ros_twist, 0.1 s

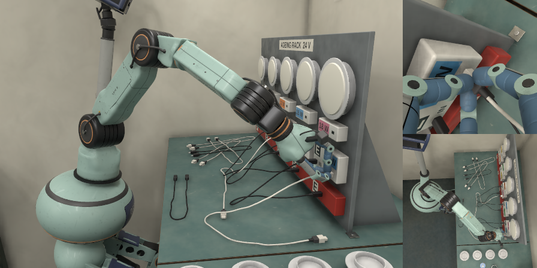R 581 -393 944, 71 0 -70, -70 0 -71, 4, tips 0 -4 140, 12 5 144, -12 5 143. Base. Camera 248 -1053 1252, 6 96 -29, 100 -7 -4

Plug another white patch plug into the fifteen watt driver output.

twist: {linear: {x: -0.009, y: 0.000, z: 0.001}, angular: {x: 0.00, y: 0.00, z: 0.00}}
gripper: {position: 0.002}
thumb: {thumb_x: 0.000, thumb_y: 0.031, thumb_z: -0.021}
index: {index_x: 0.051, index_y: -0.027, index_z: 0.030}
middle: {middle_x: -0.055, middle_y: -0.024, middle_z: 0.045}
cmd_vel: {linear: {x: 0.000, y: 0.000}, angular: {z: 0.00}}
